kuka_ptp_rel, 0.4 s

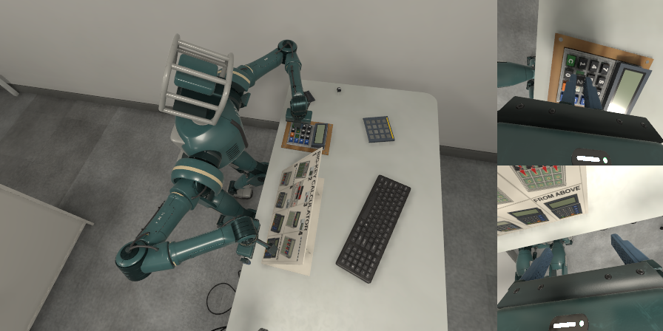R joints 25 113 -15 133 -67 85 -146, 277 -365 186, 0 0 -100, 0 -100 0, 110. L joints 80 59 -87 132 79 -100 -17, 332 246 61, 0 20 -98, 100 1 0, 15. Torso joints 265. Base. Camera 423 -514 1134, -22 41 -88, 96 26 -12

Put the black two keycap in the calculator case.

R: PTP_REL {A1 -0.06, A2 -0.01, A3 0.11, A4 0.01, A5 0.02, A6 0.03, A7 0.05}
L: PTP_REL {A1 -1.33, A2 0.48, A3 -0.70, A4 -0.07, A5 -1.91, A6 1.57, A7 -0.86}
L: GRIP(12.4)
